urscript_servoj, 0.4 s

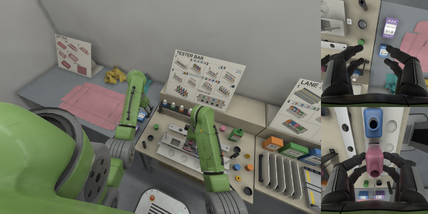R joints -28 -14 60 60 129 136 -23, 443 -2 143, 0 0 -100, -100 0 0, 33, tips 18 -24 146, 18 25 146, -18 25 146, -18 -25 146. L joints 16 -17 72 57 60 -147 -40, 474 310 196, 0 0 -100, -12 99 0, 51, tips 18 34 147, 18 -34 146, -18 -34 146, -18 34 146. Torso joints 807. Base. Camera 102 31 846, 55 24 -80, 40 -92 0
servoj([-0.4940, -0.2357, 1.0494, 1.0535, 2.2523, 2.3753, -0.3942]) # right
rq_move(188) # right
set_thumb([0.018, -0.024, 0.146]) # right
set_index([0.018, 0.025, 0.146]) # right
set_middle([-0.018, 0.025, 0.146]) # right
set_ring([-0.018, -0.025, 0.146]) # right
servoj([0.2793, -0.2888, 1.2493, 1.0025, 1.0411, -2.5662, -0.6931]) # left
rq_move(151) # left
set_thumb([0.018, 0.034, 0.147]) # left
set_index([0.018, -0.034, 0.146]) # left
set_middle([-0.018, -0.034, 0.146]) # left
set_ring([-0.018, 0.034, 0.146]) # left
set_torso([0.807])
set_base([0.000, 0.000, 0.0000])

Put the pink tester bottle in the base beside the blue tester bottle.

servoj([-0.4911, -0.2228, 0.9960, 1.0632, 2.2903, 2.3209, -0.3598]) # right
rq_move(218) # right
set_thumb([0.018, 0.003, 0.135]) # right
set_index([0.018, -0.013, 0.127]) # right
set_middle([-0.018, -0.015, 0.126]) # right
set_ring([-0.018, 0.014, 0.128]) # right
servoj([0.2794, -0.2880, 1.2489, 1.0019, 1.0411, -2.5662, -0.6932]) # left
rq_move(150) # left
set_base([0.000, 0.000, 0.0002])
